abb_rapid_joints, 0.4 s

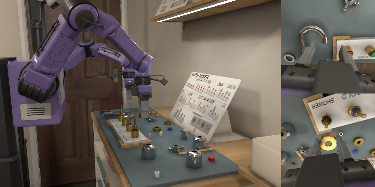R joints 151 22 29 112 -21 -67 -120, 457 -162 133, 1 0 -100, 1 100 0, 40. L joints 129 43 55 112 -40 -90 74, 458 171 123, 0 0 -100, -16 -99 0, 60. Torso joints 722. Base. Camera 226 -1140 395, 22 96 -17, 98 -22 -1
T_ROB_R: MoveAbsJ [151.2,22.2,28.9,111.9,-20.8,-66.6,-119.6], vmax, fine, tool0;
T_ROB_R: g_MoveTo 39.8;
T_ROB_L: MoveAbsJ [129.2,43.4,54.6,112.0,-39.8,-89.6,73.8], vmax, fine, tool0;
T_ROB_L: g_MoveTo 59.7;
Set_torso [722.0];
Set_base [0.0,0.0,0.0];

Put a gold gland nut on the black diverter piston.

T_ROB_R: MoveAbsJ [148.0,33.9,38.4,117.5,-29.7,-76.0,-152.7], vmax, fine, tool0;
T_ROB_R: g_MoveTo 29.9;
T_ROB_L: MoveAbsJ [129.3,43.3,54.4,112.0,-39.8,-89.5,74.3], vmax, fine, tool0;
Set_base [0.1,0.0,0.0];
